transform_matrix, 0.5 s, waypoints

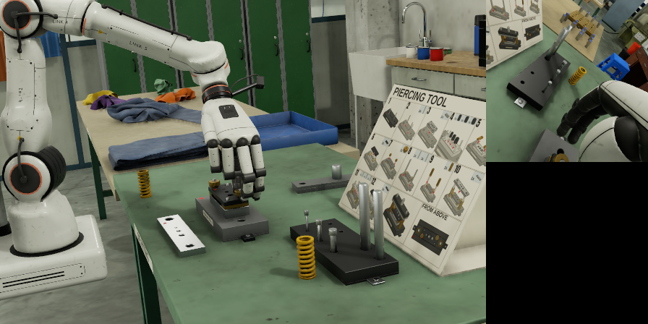R 483 -274 91, 0 1 -100, 1 -100 -1, 46, tips 15 28 177, 34 96 178, 9 96 178, -14 57 94, -30 56 84. Base. Camera 129 -1501 469, 27 93 -24, 95 -30 -9
matrix: 1.000 0.010 -0.002 0.483 0.010 -1.000 0.007 -0.274 -0.001 -0.007 -1.000 0.091; gripper: 0.046; thumb: 0.015 0.028 0.177; index: 0.034 0.096 0.178; middle: 0.009 0.096 0.178; ring: -0.014 0.057 0.094; little: -0.030 0.056 0.084
base: 0.000 0.000 0.000

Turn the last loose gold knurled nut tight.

matrix: 1.000 -0.002 0.004 0.503 -0.002 -1.000 0.000 -0.238 0.004 0.000 -1.000 0.091; gripper: 0.036; thumb: 0.022 0.037 0.176; index: 0.033 0.096 0.178; middle: 0.009 0.095 0.178; little: -0.030 0.056 0.085
base: 0.000 0.001 0.000
